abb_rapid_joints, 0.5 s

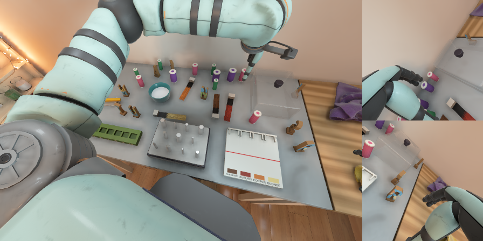R joints 10 65 6 140 85 -107 79, 391 -316 957, 0 0 -100, 100 0 0, 81, tips 13 -10 103, 18 89 104, 3 90 105. L joints 100 42 -76 97 91 -96 108, 560 32 1033, 0 0 -100, -100 0 0, 81, tips 13 10 103, 18 -89 104, 3 -90 105. Torso joints 235. Base. Head 28 52. Camera 127 34 1344, 43 29 -86, 47 -88 -7
T_ROB_R: MoveAbsJ [10.0,65.1,5.6,140.4,85.3,-106.9,78.7], vmax, fine, tool0;
T_ROB_R: g_MoveTo 80.6;
T_ROB_R: Set_thumb [12.6,-10.3,103.3];
T_ROB_R: Set_index [17.8,89.0,104.3];
T_ROB_R: Set_middle [3.4,89.6,105.3];
T_ROB_L: MoveAbsJ [100.1,42.4,-76.0,96.9,91.5,-95.8,108.2], vmax, fine, tool0;
T_ROB_L: g_MoveTo 80.6;
T_ROB_L: Set_thumb [12.7,10.3,103.3];
T_ROB_L: Set_index [17.8,-89.0,104.3];
T_ROB_L: Set_middle [3.4,-89.5,105.3];
Set_torso [235.0];
Set_base [0.0,0.0,0.0];
Set_head [28.1,52.1];

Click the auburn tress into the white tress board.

T_ROB_L: MoveAbsJ [93.9,37.4,-77.9,85.3,82.7,-89.8,105.3], vmax, fine, tool0;
T_ROB_L: g_MoveTo 52.3;
T_ROB_L: Set_thumb [12.9,-8.2,104.3];
T_ROB_L: Set_index [17.7,-70.7,105.3];
T_ROB_L: Set_middle [3.5,-71.3,105.3];
